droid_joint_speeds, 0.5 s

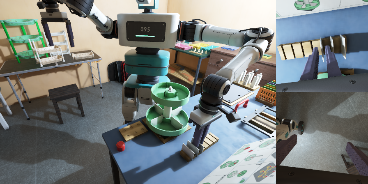R joints 114 -5 66 121 56 98 57, 183 -487 341, 0 0 -100, 0 -100 0, 128. L joints 91 48 -110 91 -90 71 86, 492 283 53, 0 0 -100, 69 -72 0, 17. Torso joints 389. Base. Camera 927 126 517, -85 -18 -50, -21 98 0

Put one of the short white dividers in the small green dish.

[0.00, 0.00, 0.00, 0.00, 0.00, 0.00, 0.00, 0.00, -0.01, 0.00, 0.00, -0.01, 0.00, -0.01, -0.01, 1.00, 0.001, 0.000, 0.000, 0.000]
